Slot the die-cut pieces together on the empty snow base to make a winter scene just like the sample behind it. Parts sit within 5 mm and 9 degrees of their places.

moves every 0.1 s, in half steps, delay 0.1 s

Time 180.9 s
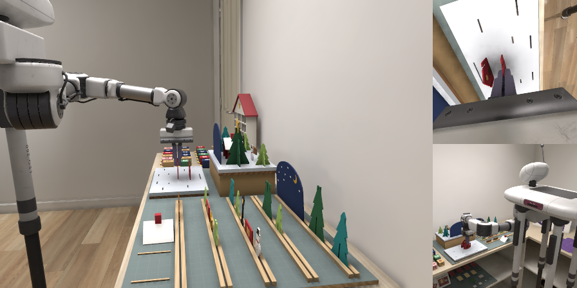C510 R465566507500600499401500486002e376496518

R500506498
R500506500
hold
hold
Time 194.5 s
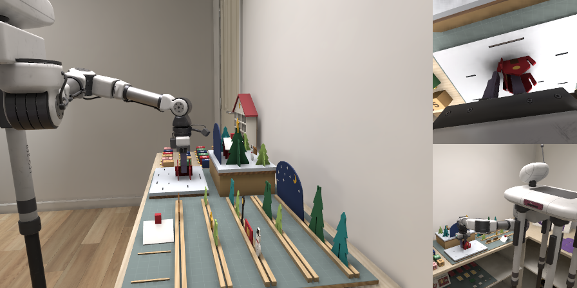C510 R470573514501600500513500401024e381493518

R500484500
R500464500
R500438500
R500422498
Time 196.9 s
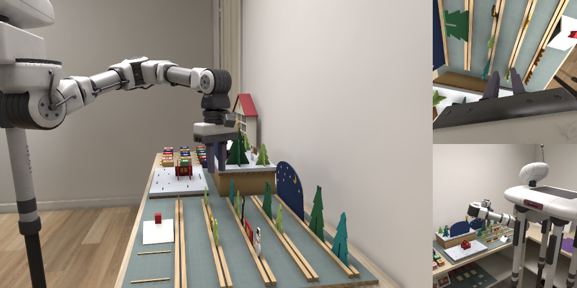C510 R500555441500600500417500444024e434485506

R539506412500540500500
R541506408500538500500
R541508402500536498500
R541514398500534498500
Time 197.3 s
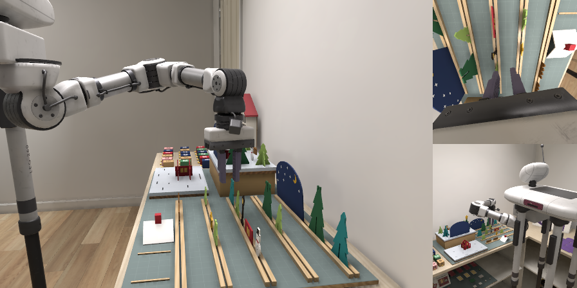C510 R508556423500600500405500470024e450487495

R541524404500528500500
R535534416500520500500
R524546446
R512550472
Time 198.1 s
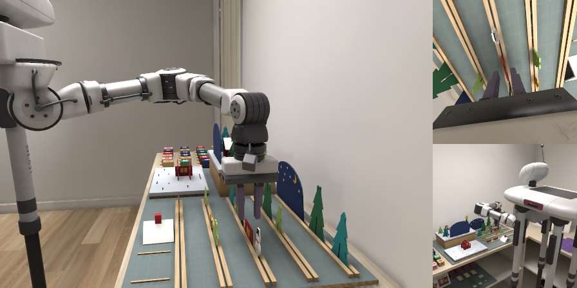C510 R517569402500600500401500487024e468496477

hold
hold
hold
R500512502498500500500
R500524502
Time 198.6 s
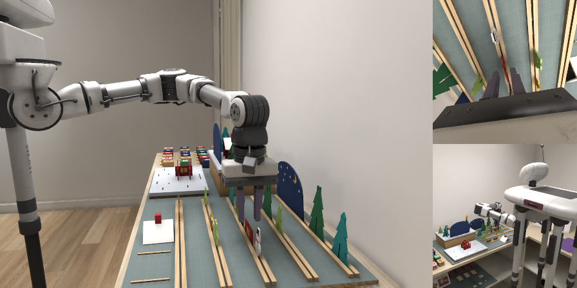C510 R517570402500600500401500487024e468497477

R498536502
R498536500
R500528500
R500514500
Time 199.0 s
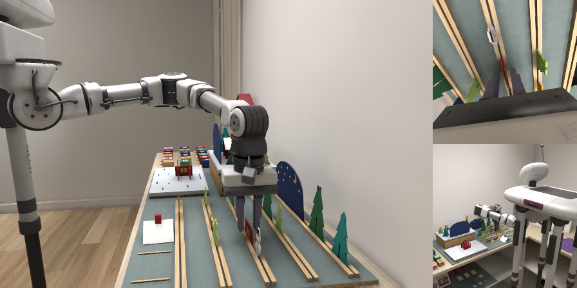C510 R517576402500600499401500487024e468500477

R500506500
hold
hold
R500500500500500500476
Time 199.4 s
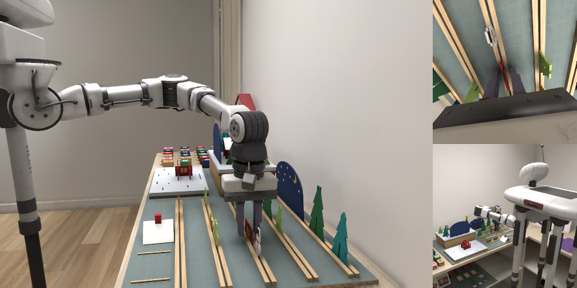C510 R517579402500600499401500487024e468501477

hold
hold
hold
hold
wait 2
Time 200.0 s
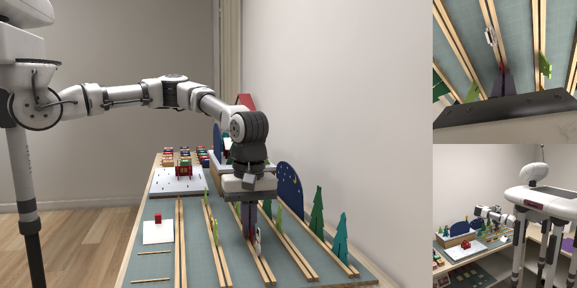C510 R517579402500600499401500487002e468501477

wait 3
R500482500
R498462502
R492440514500496500500
R482428530500492500500
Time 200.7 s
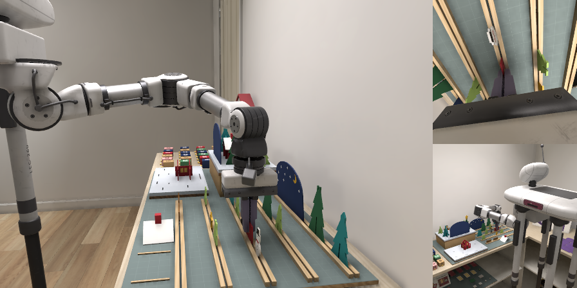C510 R517575402500600499401500487002e468499477

R466428556500482502500
R455440576500472502500e439466569
R449456586500466500500
R449468586500462500500
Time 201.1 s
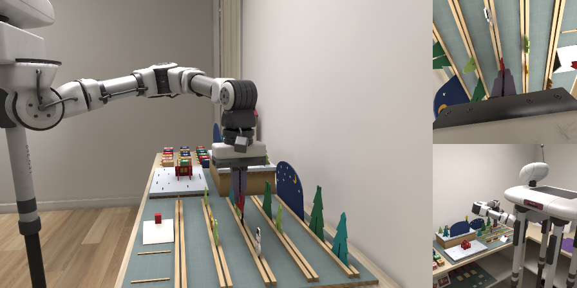C510 R512563410500600499402500478002e459491487

R453476582500460502500
R459482578500460502500
R461488574500460502500
R463488572500460500500
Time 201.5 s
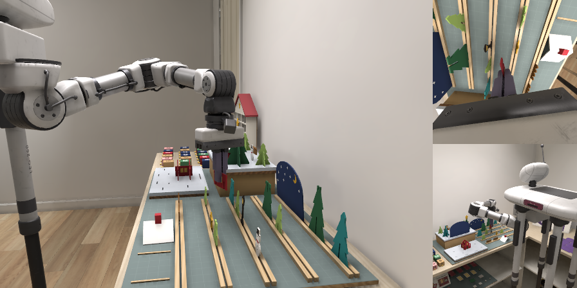C510 R502556428501600499412500453002e444486500

R465488570500460500500
R467490570502460502500
R469492568502460502500
R469490568500460500500
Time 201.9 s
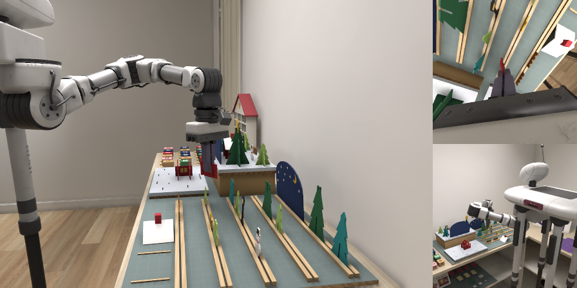C510 R494553444501600499431500427002e429483508

R469490570500460500500
R469490570500460500500
R469490570500460500500
R469488574500460500500
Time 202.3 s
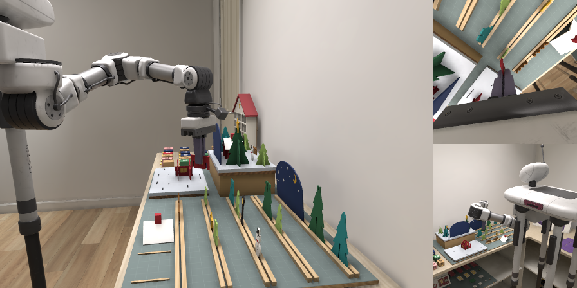C510 R487551459501600499455500411002e415480512

R469488578500460502500e430508517
R469488580500460502500e434528519
R469490586500460500500e430526515
R467490592500460500500e428510507
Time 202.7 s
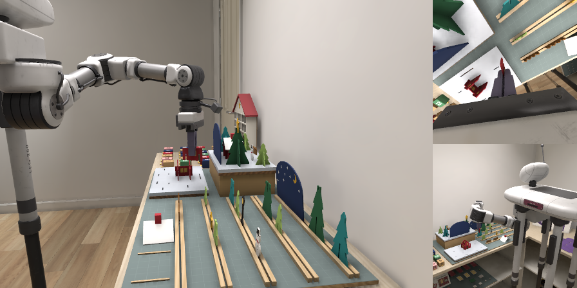C510 R482549472501600499479499402002e400482516

R465494598502462500500e430500501
R467502600502468500500e438502499
R473520584500478500500e452514500
R481534562500488500500e468524504
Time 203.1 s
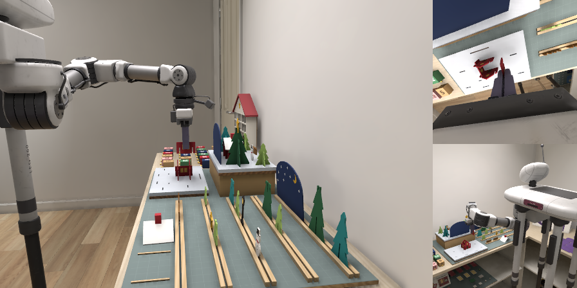C510 R474548494501600500508500400002e386484516

R488542532e488522504
R496538512
R500528500
R500518500
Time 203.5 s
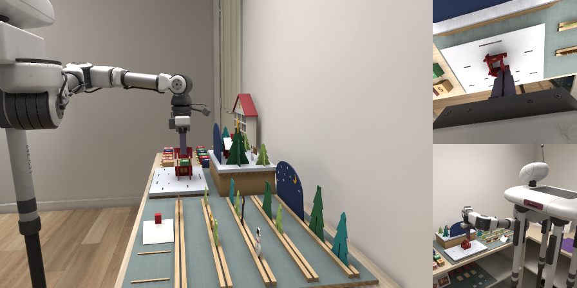C510 R471555503501600499514499401002e381488517

R500510500
hold
R502502498
hold
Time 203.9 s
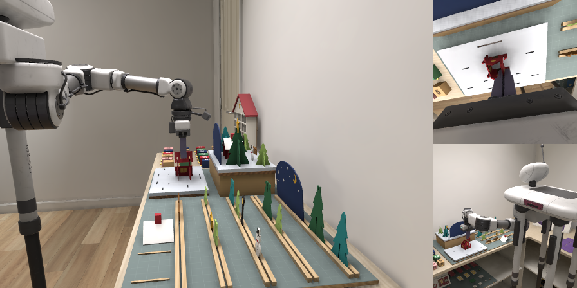C510 R471558503501600500514499401002e381489518

hold
hold
R500502500
R500506500
R500510498500502500500
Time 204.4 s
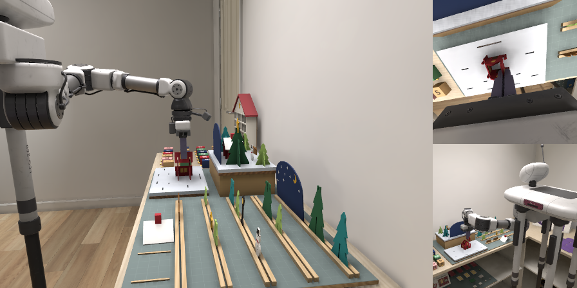C510 R471558502501600500514500401002e382489518

R500510498
R500510500
R500508500
R500508500
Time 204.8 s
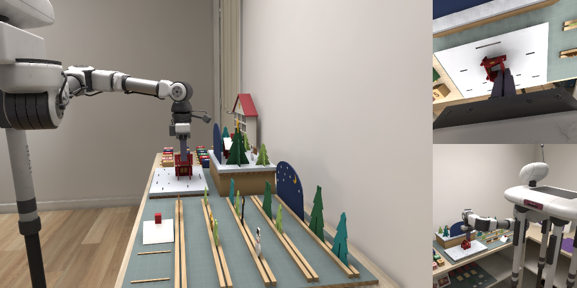C510 R471560502501600500513500401002e382490518

R500506500
R500506500
R500508500
R500510500
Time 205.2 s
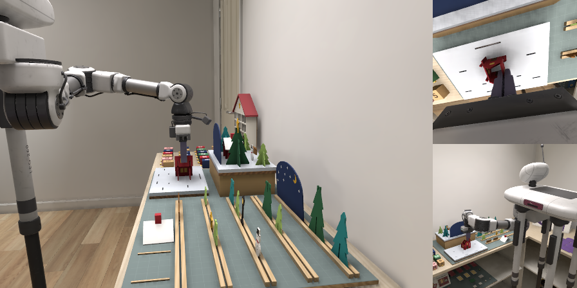C510 R471562502501600500513500401002e382491518

R500512500
R500512500
R500512500
R500510500
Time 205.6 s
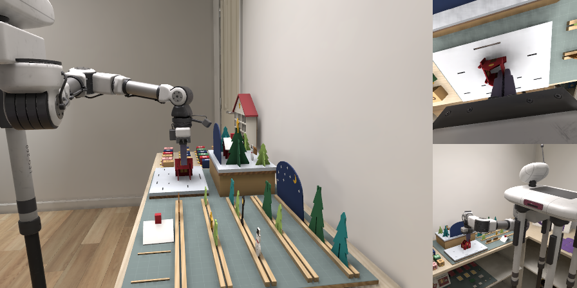C510 R471564502501600500513500401002e382492518

R500510500
R500510500
R500512500
R500512500
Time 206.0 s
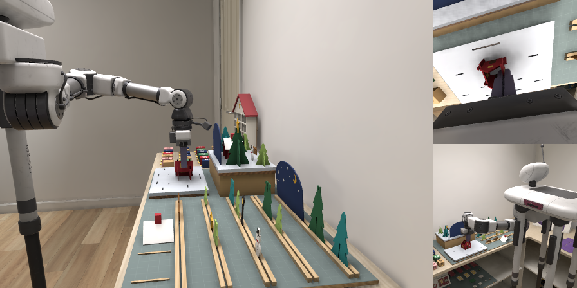C510 R471566502501600500513499401002e383493519

R500512500
R500512500
R500516500
R502502500500500500500
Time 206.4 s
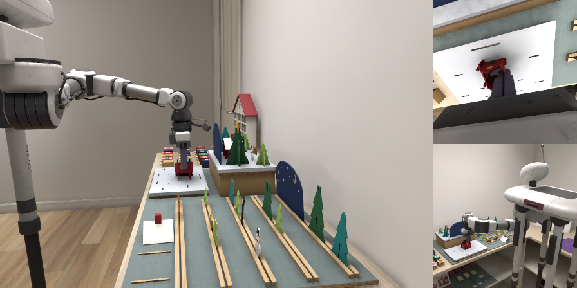C510 R471567502502600500513500401002e383493519

R500502500
R500502500
hold
hold
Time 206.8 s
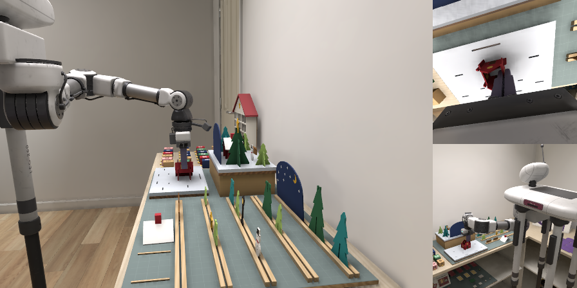C510 R471567502502600500513500401002e383493519

hold
R500498500500500502500
R498494500
R500492500
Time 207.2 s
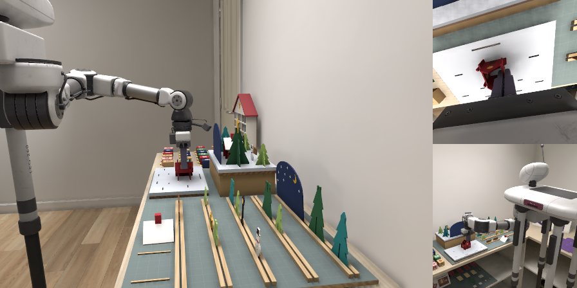C510 R471567502501600500513500401002e383493519

hold
hold
hold
hold
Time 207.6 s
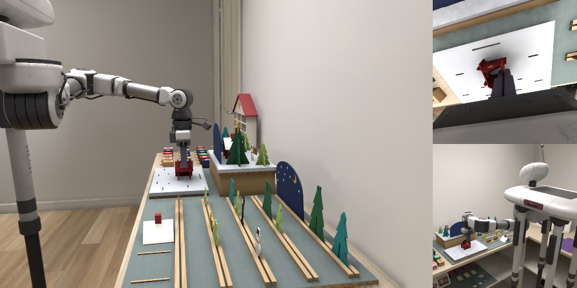C510 R471566502501600500513500401002e383493518

hold
R498502502498498500500
hold
R498506500
R500506500
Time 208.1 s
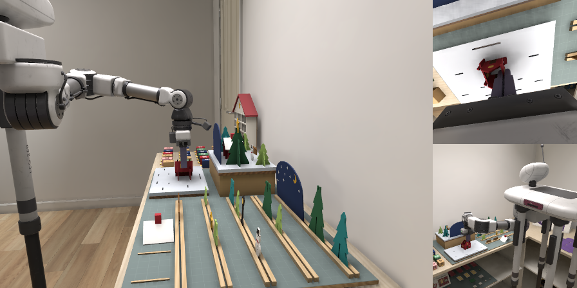C510 R471566502501600499514499401002e382493519

R500508500
R500508500
R500508500
R500508500
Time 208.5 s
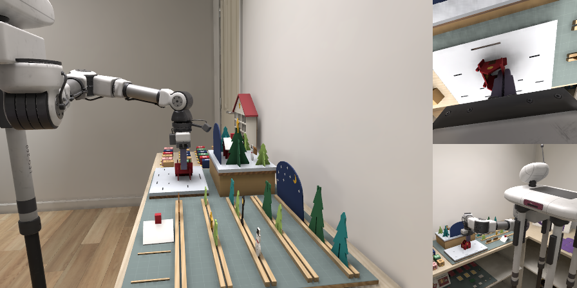C510 R471568502501600499514499401002e383494519

R500510500
R500510500
R500510500
R500510500
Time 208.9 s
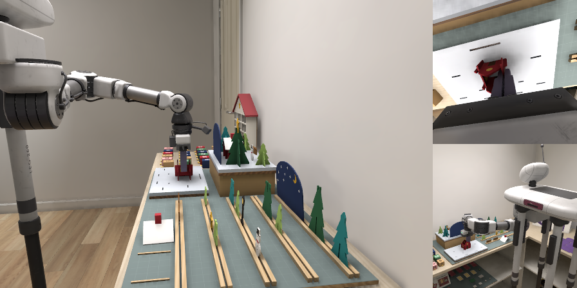C510 R471570502501600499514499401002e383494519

R500512500
R500510500
R500510500
R500508500
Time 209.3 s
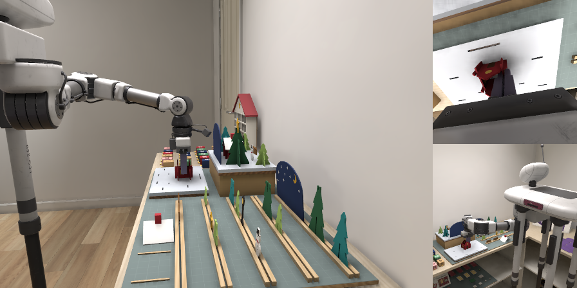C510 R471572502501600499514499401002e383496519

R500508500
hold
hold
hold
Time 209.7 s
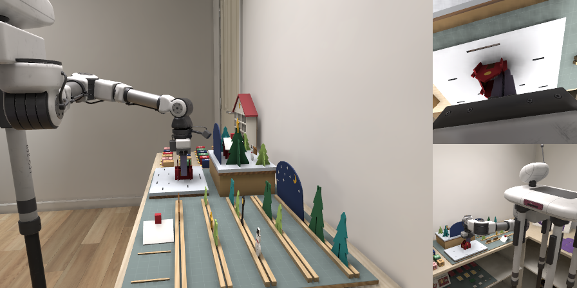C510 R471573502501600499514499401002e383496519

R500500500500500500522
hold
hold
hold
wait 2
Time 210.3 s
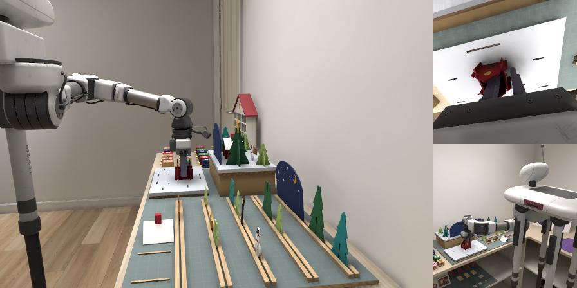C510 R471573502501600499514499401024e383496519

hold
hold
hold
R500486500
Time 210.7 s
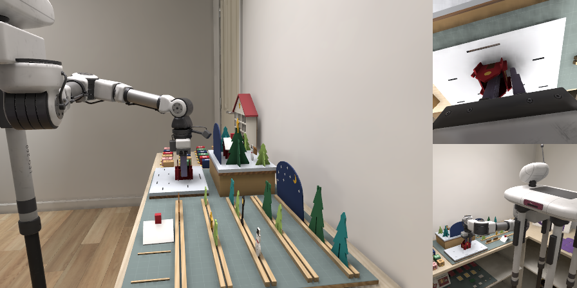C510 R471573502501600499514499401024e383496519

R500466500
R500440500
R500424498
R500422488
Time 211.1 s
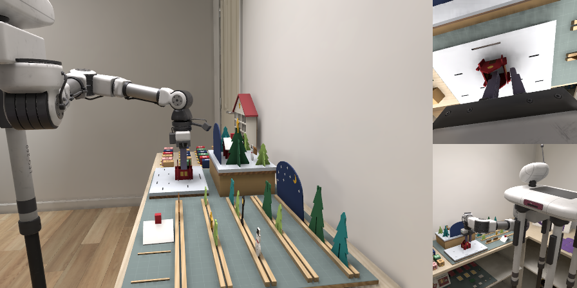C510 R471565502501600499514499401024e382493519

R500434472
R498452442
R495470414500500500508
R495484396
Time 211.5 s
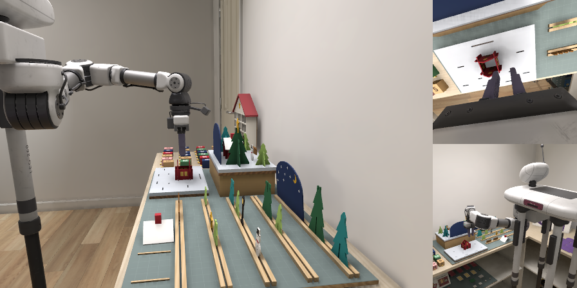C510 R471553496501600499514499401024e382485517

R495496390
R495500388
R493504388498498502500
R493504388e566494495
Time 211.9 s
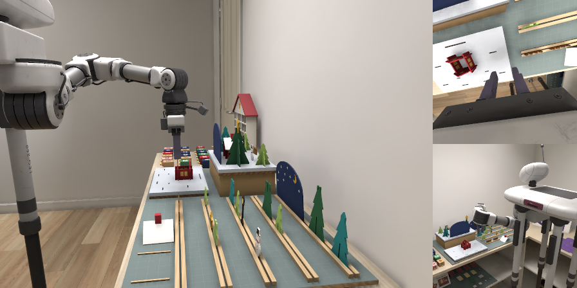C510 R470551474501600500514500401032e389481516

R495504386e580522501
R495504386e588522497
R495504388500498500500e594504485
R493504388
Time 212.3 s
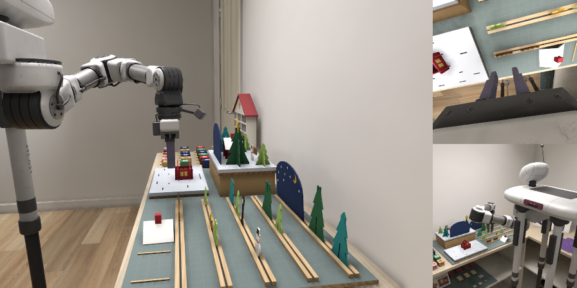C510 R468552448500600499515499401032e405482515

R493504388
R495508388e614516463
R495512390498500500500e616528457
R495524400e606518449
